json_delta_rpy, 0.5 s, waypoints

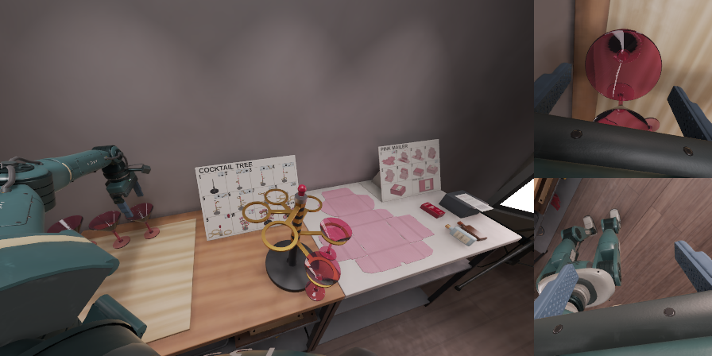R 215 -250 472, 0 0 -100, 0 -100 0, 110. L 357 723 189, 1 0 -100, -77 -63 -1, 110. Base. Head 25 34. Camera 109 38 661, 75 35 -56, 43 -90 0

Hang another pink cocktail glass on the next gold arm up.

{"right": {"position": {"x": 0.0, "y": 0.0, "z": 0.2}}, "left": {"position": {"x": 1.2, "y": -0.8, "z": -39.0}, "rotation": {"roll": 0.1, "pitch": 0.0, "yaw": 0.1}}, "base": {"forward": 0.1, "left": -0.1, "turn_left": 0.0}}
